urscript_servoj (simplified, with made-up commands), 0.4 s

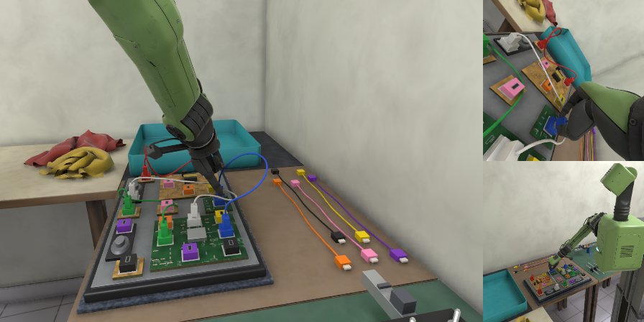R joints -47 71 95 -3 39, 328 -493 77, 19 -30 -94, 90 44 4, 6, tips 11 31 124, 17 59 126, 7 45 63, -10 43 56. Torso joints 803. Base. Camera -295 -717 359, 92 24 -32, 25 -97 -1
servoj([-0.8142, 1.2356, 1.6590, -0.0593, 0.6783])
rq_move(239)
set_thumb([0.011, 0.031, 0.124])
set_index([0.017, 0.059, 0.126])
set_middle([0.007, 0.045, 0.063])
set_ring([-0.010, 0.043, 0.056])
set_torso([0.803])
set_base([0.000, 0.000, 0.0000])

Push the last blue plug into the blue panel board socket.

servoj([-0.8367, 1.2838, 1.6701, -0.0612, 0.6879])
rq_move(255)
set_thumb([0.015, 0.051, 0.118])
set_index([0.020, 0.040, 0.119])
set_ring([-0.010, 0.042, 0.056])
